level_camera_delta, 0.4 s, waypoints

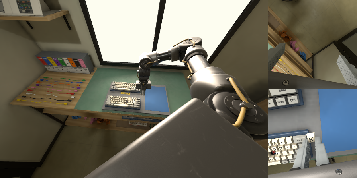R 72 591 443, 1 99 -15, 100 -1 0, 13. L -585 266 2, 0 100 0, -84 0 -54, 110. Head -33 50. Camera 1461, 0 77 64, 100 0 0

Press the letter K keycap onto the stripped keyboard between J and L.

R391512458500509501490 L500500500500500500500
